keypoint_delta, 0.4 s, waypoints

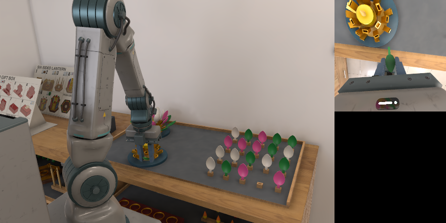R -99 495 920, 3 100 8, 96 -1 -29, 26. Base. Camera 568, -2 33 94, 100 5 0

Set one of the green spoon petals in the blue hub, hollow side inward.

R481507507500497505495498524 B499500500
